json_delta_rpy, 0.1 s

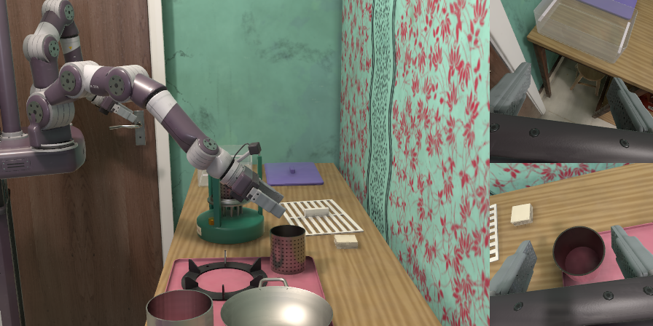R 570 -637 170, 76 -27 -60, -33 -94 0, 93. L 349 335 270, 82 1 -58, -2 -100 -5, 94. Base. Camera 70 -1883 602, 31 92 -24, 95 -32 -2

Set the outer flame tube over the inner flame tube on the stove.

{"right": {"position": {"x": -0.3, "y": -0.7, "z": -1.1}, "grip": 1.00}}
